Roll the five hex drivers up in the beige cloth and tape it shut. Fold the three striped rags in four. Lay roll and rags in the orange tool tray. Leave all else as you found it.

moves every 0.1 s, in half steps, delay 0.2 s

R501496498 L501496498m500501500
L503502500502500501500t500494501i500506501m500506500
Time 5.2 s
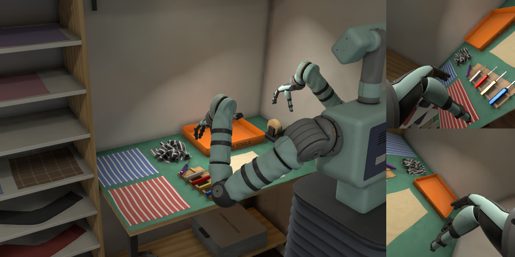C526 R600683679500600500441500581080t513490603i518589604m503590605e669689657 L518690607500600500559500419081t513510603i518411604m503410605e531697535

L507512500503500502500t500489501i500511501m500512500
L510526503505500503500t500488501i500512501m500512500
L514540505507500505500t500488500i500511500m500512500
L518550506510500507500t500489500i500511500m500512500
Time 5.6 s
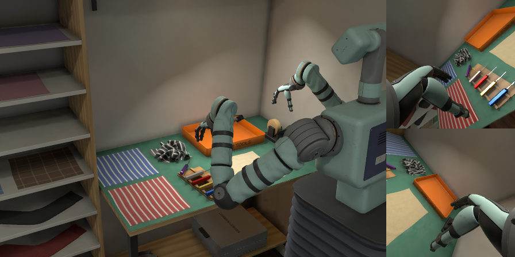C526 R600683679500600500441500581080t513490603i518589604m503590605e668688657 L519694608499600502559502419067t513501605i518422606m504421605e535700533

L518554506510500507500t500488500i500510500m500512500
L517554504510498507500t500488500i500511500m500511500
L518556506510498507500t500495500i500502500m500501500
L517556507511500508500t501486498i500509499m500504499
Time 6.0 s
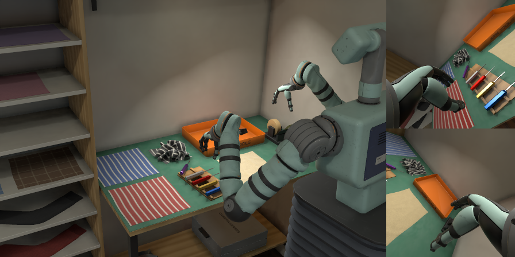C526 R600683679500600500441500581080t513490603i518589604m503590605e668688657 L522706609494599509559511420039t513487605i518435606m504435605e543707527

L517556507511500508500t500498500i500503500m500503500
L518556506510500507500t500495499i500506499m500504499
L518556506510500507500t501487497i500511498m500507499
L517556507510500507500t500502500i500499500m500500501
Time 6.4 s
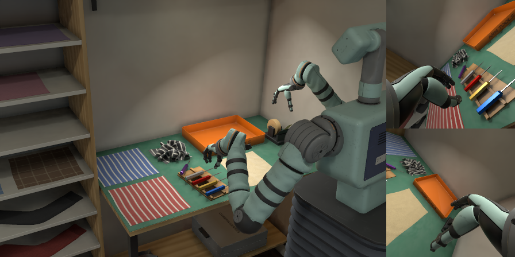C526 R600683679500600500441500581080t513490603i518589604m503590605e668688657 L525717611489598515559519421027t513479604i518440605m504439605e549710520

L515556506510500507500m500499501
L515554506511500508500
L517552504510498507500m500499500
L515542503508500506500
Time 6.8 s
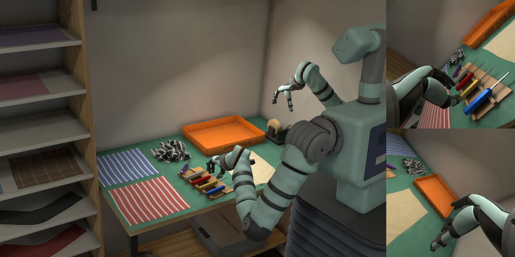C526 R600683679500600500441500581080t513490603i518589604m503590605e668688657 L528732613483596523557529423027t513480604i518440605m504440605e557713513

L512528504507500505500
L507516500503500502500
hold
hold
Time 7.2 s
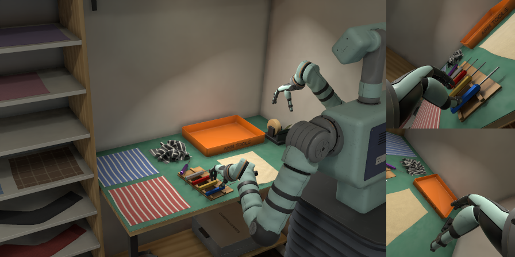C526 R600683679500600500441500581080t513490603i518589604m503590605e668688657 L530739614479594527557534425029t513481604i518440605m504439605e561715512

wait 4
L500494500
hold
L500496497
hold
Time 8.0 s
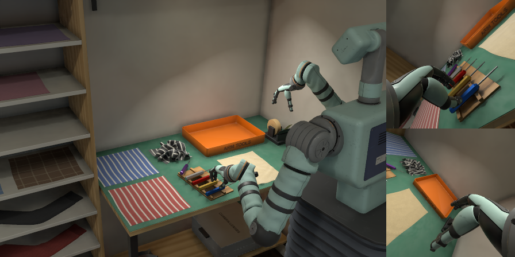C526 R600683679500600500441500581080t513490603i518589604m503590605e668688657 L530739615479594527556534425029t513481604i518440605m504439605e561715511

hold
hold
L503500500
L503504500
L500510500
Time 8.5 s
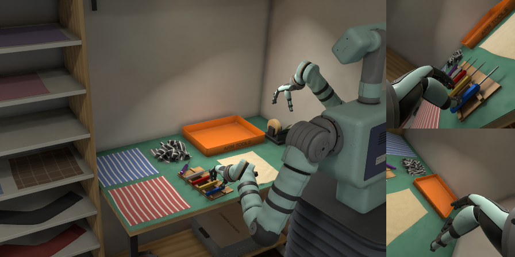C526 R600683679500600500441500581080t513490603i518589604m503590605e668688657 L530739614479594527556534425029t513481604i518440605m504439605e561715511

L499516502
L500518500
L500520500e497498500
L498518499e496498502
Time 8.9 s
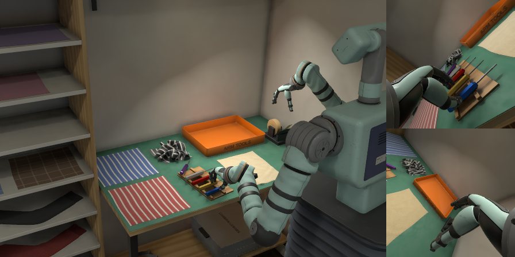C526 R600683679500600500441500581080t513490603i518589604m503590605e668688657 L530742615479594527556534425029t513481604i518440605m504439605e561715511

L498516499e499500504
L500512500e500502503
L500508500e499502504
Le500500503
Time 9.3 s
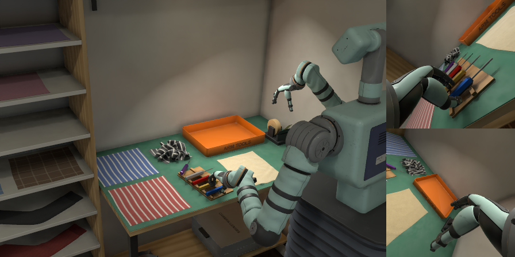C526 R600683679500600500441500581080t513490603i518589604m503590605e668688657 L530747615479594527556534425029t513481604i518440605m504439605e561715511

hold
hold
hold
Lt500495500i500505500m500506500
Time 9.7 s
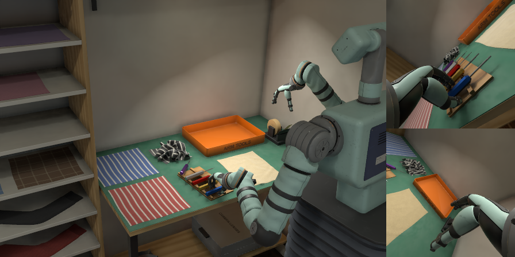C526 R600683679500600500441500581080t513490603i518589604m503590605e668688657 L530748615479594527556534425029t513481604i518440605m504439605e561715511

Lt500490500i500511500m500511500
Lt500496499i500503499m500502499
Lt500500501i500501500m500502500
Lt500502500i500504500m500504500
Lt500495499i500505499m500504499
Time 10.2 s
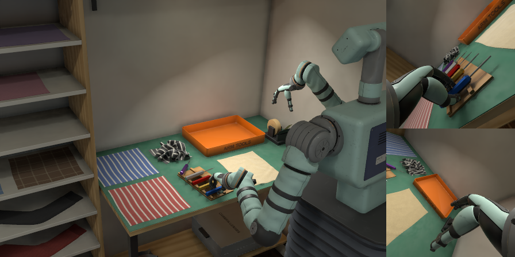C526 R600683679500600500441500581080t513490603i518589604m503590605e668688657 L530748615479594527556534425016t513475604i518447605m504447605e561715511

Lt501486496i500510497m500505498
Lt502481494i499511496m500506497
hold
Lt501484495i499511496m500506498
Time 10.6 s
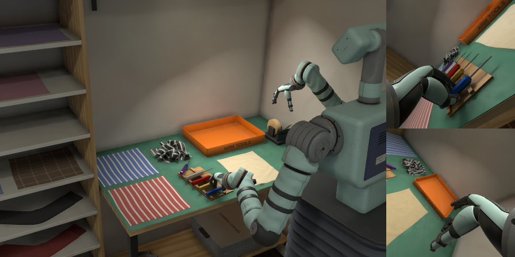C526 R600683679500600500441500581080t513490603i518589604m503590605e668688657 L530748615479594527556534425012t513474604i518450605m503449605e561715511

hold
hold
hold
hold
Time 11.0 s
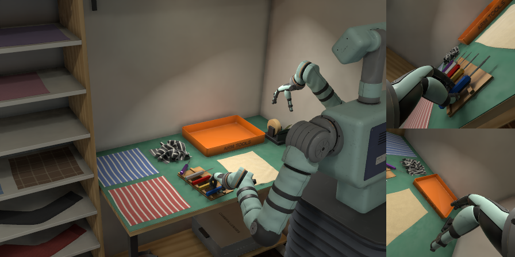C526 R600683679500600500441500581080t513490603i518589604m503590605e668688657 L530748615479594527556534425011t513473604i517449605m503449605e561715511

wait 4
L503494500
L503488500
L501482498
L501476498
L502470501
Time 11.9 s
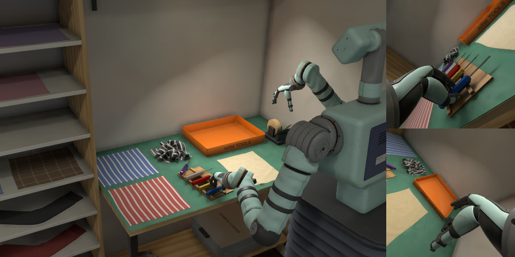C526 R600683679500600500441500581080t513490603i518589604m503590605e668688657 L530747615480594527556534425011t513473604i517449605m503449605e561715512

L503466507
L511472520502500501500
L520478534502502501500
L526488546503504502500e502506543
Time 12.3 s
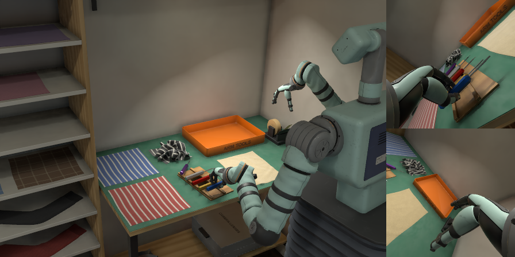C526 R600683679500600500441500581080t513490603i518589604m503590605e668688657 L530741616479594528556534425011t513473604i517449605m503449605e561715514

L531494556503504502500e503506548
L533496558503504502500
L534496559503506502500
L534496559503506502500
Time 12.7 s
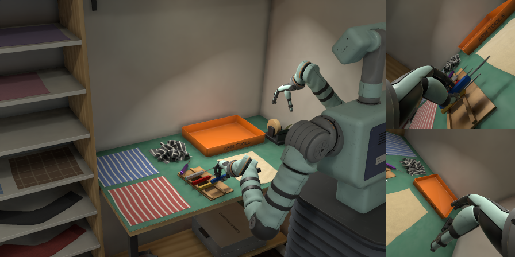C526 R600683679500600500441500581080t513490603i518589604m503590605e668688657 L536739628479593530554537424011t513473604i517449605m503449605e562717524

L533496558503504502500
L532496559504504501500e502494553
L533496560504506501500e480486552
L533496558503506502500e469480554
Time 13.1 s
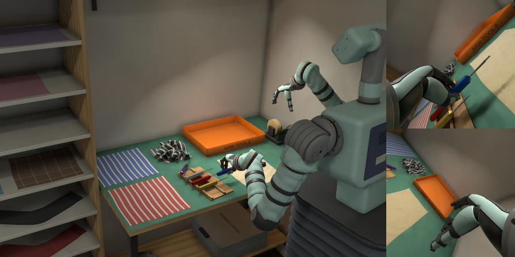C526 R600683679500600500441500581080t513490603i518589604m503590605e668688657 L543739641478592533551539423011t513473604i517449605m503449605e565716536

L531496556503506502500e470476557
L530496558504504501500e478476558
L531496556504504501500e498480558
L531496556503506502500e512482555
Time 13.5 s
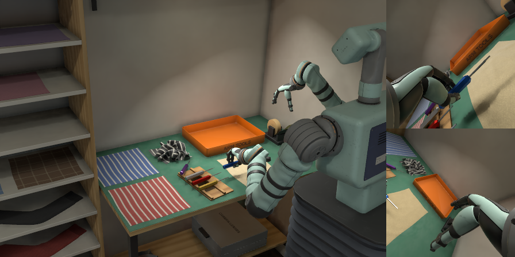C526 R600683679500600500441500581080t513490603i518589604m503590605e668688657 L550739655478591536547542422011t513473604i517449605m503449605e559712549

R502496497 L532498555503506502500e515482555
L526504543504504501500
L518512530t500484495
L508518516502502501500
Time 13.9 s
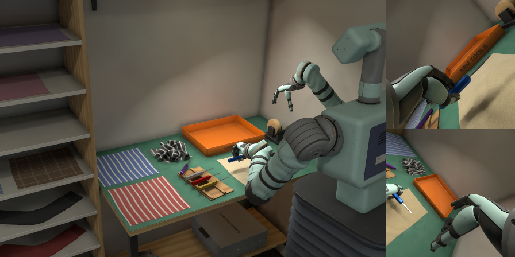C526 R600683679500600500441500581080t513490603i518589604m503590605e668689657 L557740668478590539544545422011t513473604i517449605m503449605e563708560

L504524505
L501524498
L501520496
L500516497
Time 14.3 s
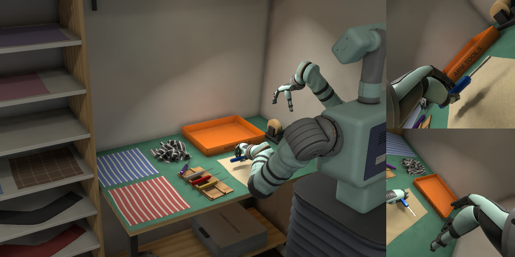C526 R600683679500600500441500581080t513490603i518589604m503590605e668688657 L559745671478589540543545422011t512473604i517450605m503449605e565708562

L501512498
L501506498
L501502498
L500500497
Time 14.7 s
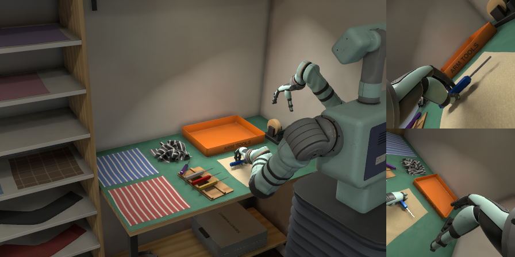C526 R600683679500600500441500581080t513490603i518589604m503590605e668688657 L559749671478589540542546422011t512473604i517450605m503449605e565708563

hold
hold
hold
L501498498t500492498i500506499m500503499
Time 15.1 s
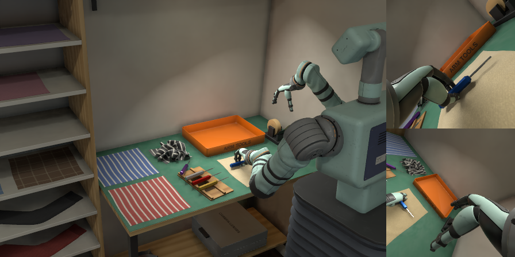C526 R600683679500600500441500581080t513490603i518589604m503590605e668688657 L559749671478589540543545422011t512473604i517450605m503449605e566708563

Lt499500500i500501500m500501500
Lt500501500i500499500m500499500
Lt500501500i500498500m500498500
Lt500501500i500497500m500497500
Lt500502500i500497500m500497500
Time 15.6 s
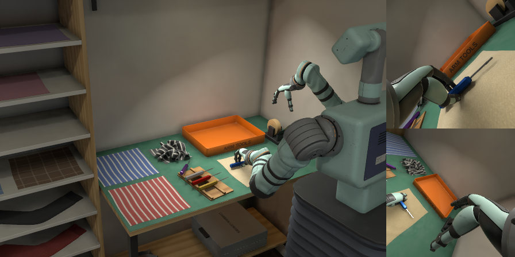C526 R600683679500600500441500581080t513490603i518589604m503590605e668688657 L559750671478589540543545422015t512475605i517448605m503448605e566708563

Lt500503500i500497500m500496500
hold
Lt501500500i500500499m500499500
L500494497t501504500i500496500m500496500
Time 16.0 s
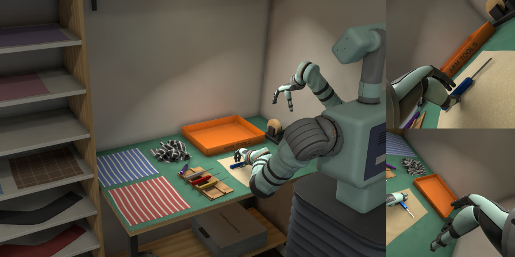C526 R600683679500600500441500581080t513490603i518589604m503590605e668688657 L559750671478589540543545422021t512478605i517445605m503444605e566708563

L501490496i500495500
L502484494
L503478492
L506472492m501499500
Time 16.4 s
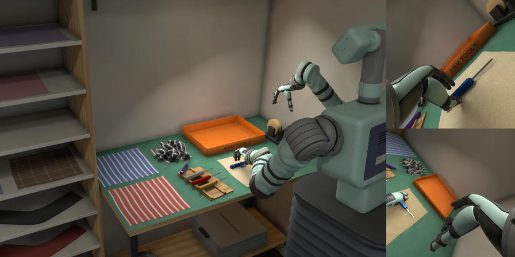C526 R600683679500600500441500581080t513490603i518589604m503590605e668688657 L559748671478589540542545422028t513481605i517441605m503440605e565708562

L504466491
L496464485e486500488
L489468477498498499500e483502483
L478480465498496499500e482506473
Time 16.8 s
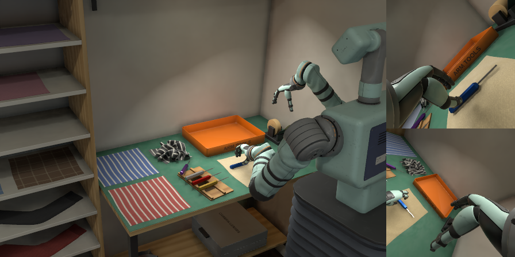C526 R600683679500600500441500581080t513490603i518589604m503590605e668688657 L559742669478589540543545422029t513482605i517440605m504439605e564709560

L466490454498496499500
L459494447497496498500
L456496444497494498500
L456498444497494498500
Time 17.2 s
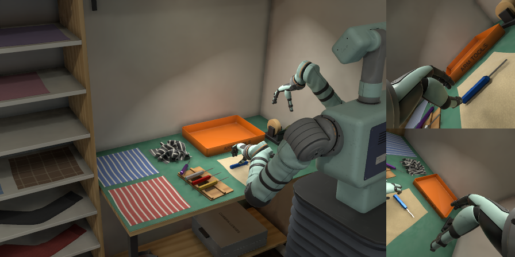C526 R600683679500600500441500581080t513490603i518589604m503590605e668688657 L554739661478590538545544422030t513482605i517440605m504439605e561710554

L456498444497494498500e472502453
L456496444497494498500
L456498444497496498500
L456498444496496499500
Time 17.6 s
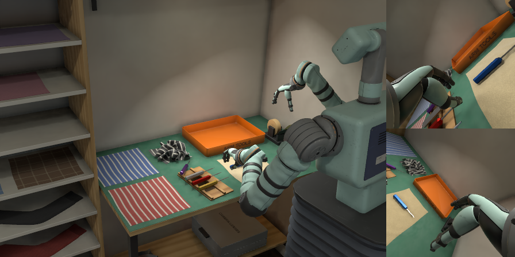C526 R600683679500600500441500581080t513490603i518589604m503590605e668688657 L543739647479591534550540423030t513482605i517440605m504439605e554712540

L457496447497494498500
L457498447497494498500
L456498444497494498500e474488454
L458498446497494498500
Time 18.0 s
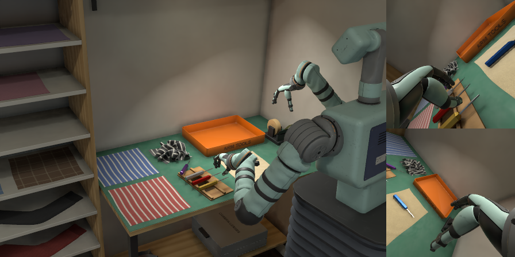C526 R600683679500600500441500581080t513490603i518589604m503590605e668688657 L534739637479593532553538424030t513482605i517440605m504439605e551711532

L461500451497496498500
L469508464497496498500
L479516478
L488522489
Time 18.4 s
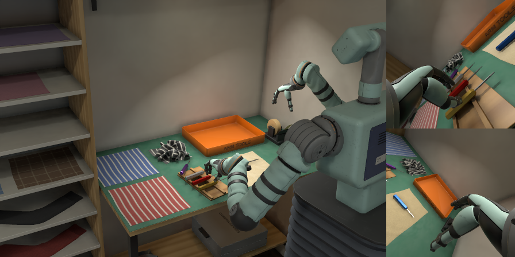C526 R600683679500600500441500581080t513490603i518589604m503590605e668688657 L525739626480594529556535425030t513482605i517440605m504439605e546709522

L497524498
L502522501
L502518501
L501512498
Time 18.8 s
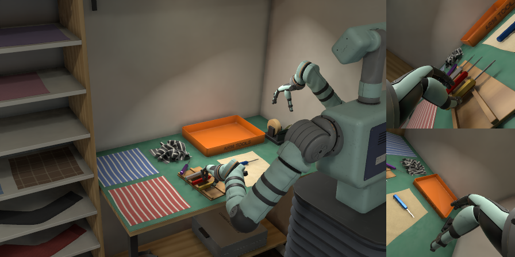C526 R600683679500600500441500581080t513490603i518589604m503590605e668688657 L522746624480594528557534425030t513482605i517440605m504439605e546709520

L501506498
hold
hold
hold
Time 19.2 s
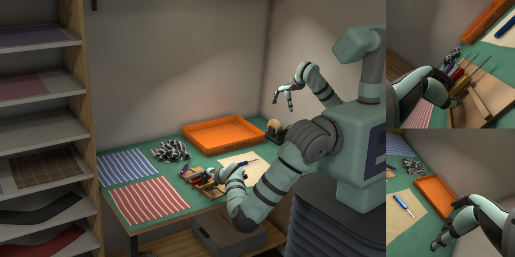C526 R600683679500600500441500581080t513490603i518589604m503590605e668688657 L522748624480594528557534425030t513482605i517440605m504439605e547709520

Lt500495500i500504500m500505500
Lt500490500i500509500m500510500
Lt500497500i500501500m500501500
Lt501492498i500504499m500502499
Lt500497500i500503500m500504500
Lt500497500
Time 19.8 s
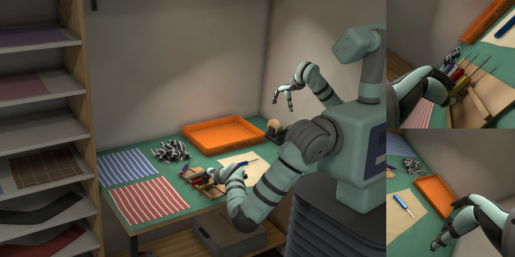C526 R600683679500600500441500581080t513490603i518589604m503590605e668688657 L522748624480594528557534425017t513475605i517445605m504445606e547709520

Lt500503501i500498501m500505500
Lt500494498i500502499m500501499
Lt501486495i500507497m500502498
Lt502481493i500511496m500504497
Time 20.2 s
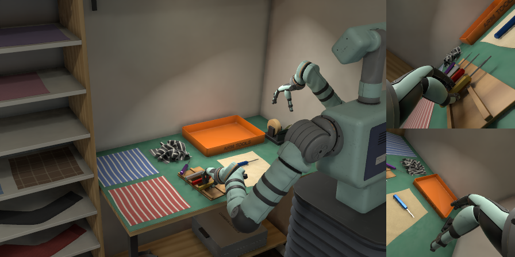C526 R600683679500600500441500581080t513490603i518589604m503590605e668688657 L522748624480594528557534425015t513475605i517446606m504448606e547709520

Lt502484494
Lm500507497
Li499511497
hold
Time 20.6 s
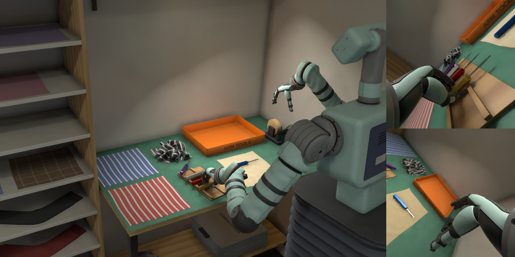C526 R600683679500600500441500581080t513490603i518589604m503590605e668688657 L522748624480594528557534425011t513471603i518447605m504447605e547709520

Lm500506498
hold
hold
hold
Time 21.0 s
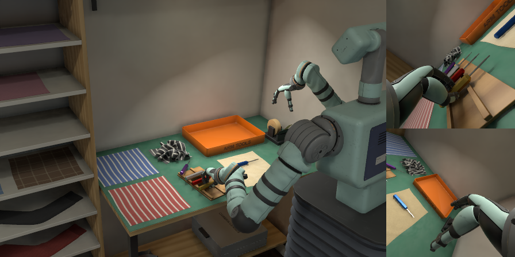C526 R600683679500600500441500581080t513490603i518589604m503590605e668688657 L522748624480594528557534425011t513471604i517448605m503447605e547709520

L501494498
L501488498
L501482498
L501476498
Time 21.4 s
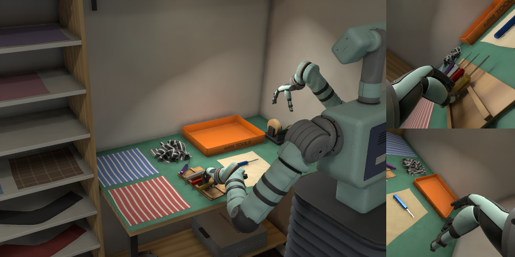C526 R600683679500600500441500581080t513490603i518589604m503590605e668688657 L522747624480594528557534425011t513471604i517448605m503447605e547709520

L503468502
L507466507e489494509
L517472517500502503500
L531480529500504503500
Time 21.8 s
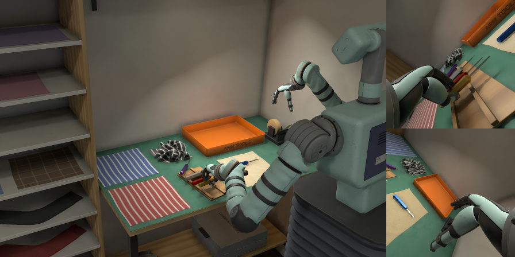C526 R600683679500600500441500581080t513490603i518589604m503590605e668688657 L523742625480594528557534425011t513471604i517448605m503447605e545708520

L542486542503504502500
L547494548503504502500
L547496551503506502500
L549496552503506502500e518506547
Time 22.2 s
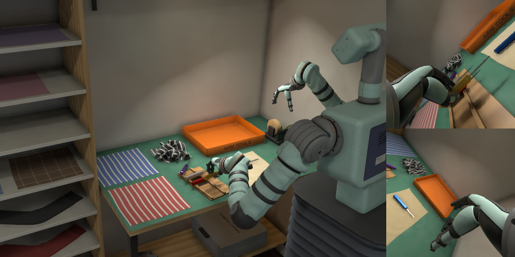C526 R600683679500600500441500581080t513490603i518589604m503590605e668688657 L530739632479593530554536424011t513471604i517448605m503447605e549711528

L549496552505506503500e517504549
L550496550505506503500t500485495i500511496e523504548
L549496549503506502500e524502549
L549496549503506502500e524498549
